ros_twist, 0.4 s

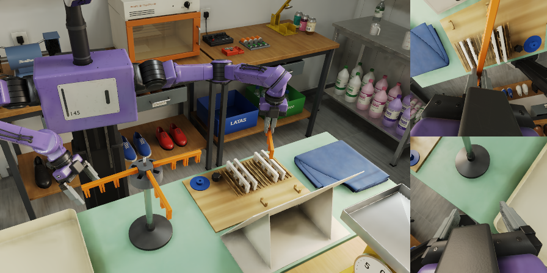R 391 -61 130, 35 44 -83, 78 -62 -1, 94. L 383 610 239, 0 0 -100, -38 -92 0, 11. Base. Camera 1311 -13 1006, -74 29 -60, 34 94 3

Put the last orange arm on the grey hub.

right_twist: {linear: {x: 0.000, y: 0.000, z: 0.000}, angular: {x: 0.00, y: 0.00, z: 0.00}}
right_gripper: {position: 0.094}
left_twist: {linear: {x: 0.128, y: -0.192, z: 0.170}, angular: {x: 0.01, y: 0.01, z: -1.49}}
left_gripper: {position: 0.000}
cmd_vel: {linear: {x: 0.000, y: 0.000}, angular: {z: 0.000}}
